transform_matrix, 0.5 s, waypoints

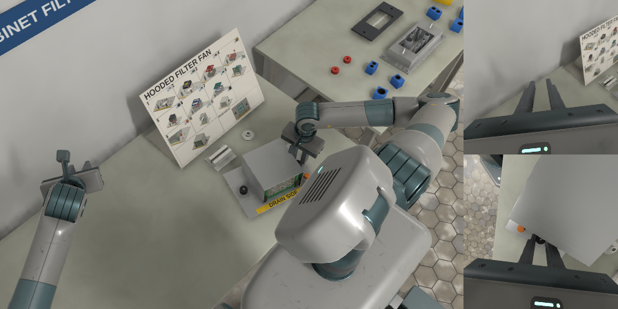R 380 -431 27, 0 0 -100, 99 12 0, 24. L 696 126 305, 65 -35 -67, -48 -88 0, 30. Camera 16 247 1273, 37 -37 -85, -72 -70 -1
right matrix: -0.117 0.993 -0.003 0.380 0.993 0.117 -0.004 -0.431 -0.004 -0.003 -1.000 0.027; gripper: 0.024
left matrix: 0.590 -0.477 0.652 0.696 -0.320 -0.879 -0.353 0.126 0.741 0.000 -0.671 0.305; gripper: 0.030

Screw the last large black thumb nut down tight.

right matrix: 0.877 0.481 0.001 0.380 0.481 -0.877 -0.003 -0.431 -0.001 0.003 -1.000 0.027; gripper: 0.018
left matrix: 0.590 -0.477 0.651 0.696 -0.319 -0.879 -0.354 0.126 0.741 0.001 -0.671 0.305
